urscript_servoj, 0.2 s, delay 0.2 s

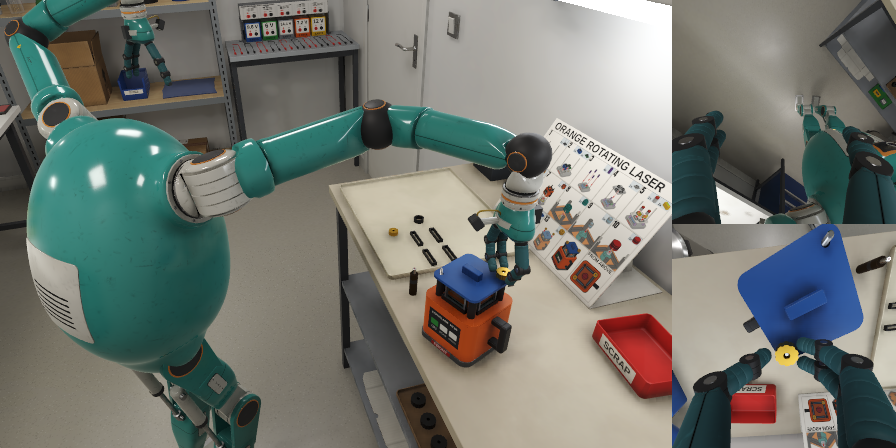R joints 99 47 104 75 82 93 32, 268 -701 184, -1 0 -100, 69 73 0, 27, tips 0 -23 146, 12 22 147, -12 22 146. L joints 129 94 -79 114 -51 111 -36, 300 300 391, 0 0 -100, 0 -100 0, 126, tips 0 75 145, 12 -74 147, -12 -74 147. Torso joints 483. Base. Camera -486 -869 772, 67 49 -55, 57 -82 -3
servoj([1.7218, 0.8221, 1.8102, 1.3095, 1.4229, 1.6234, 0.5564]) # right
rq_move(199) # right
set_thumb([0.000, -0.023, 0.146]) # right
set_index([0.012, 0.022, 0.147]) # right
set_middle([-0.012, 0.022, 0.146]) # right
servoj([2.2521, 1.6406, -1.3778, 1.9833, -0.8895, 1.9323, -0.6308]) # left
rq_move(0) # left
set_thumb([0.000, 0.075, 0.145]) # left
set_index([0.012, -0.074, 0.147]) # left
set_middle([-0.012, -0.074, 0.147]) # left
set_torso([0.483])
set_base([0.000, 0.000, 0.0000])

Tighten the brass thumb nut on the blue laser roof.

servoj([1.7597, 0.8310, 1.8412, 1.3057, 1.3819, 1.5835, -0.3292]) # right
rq_move(200) # right
set_thumb([0.000, -0.022, 0.146]) # right
set_index([0.012, 0.022, 0.146]) # right
set_base([0.000, 0.000, 0.0004])
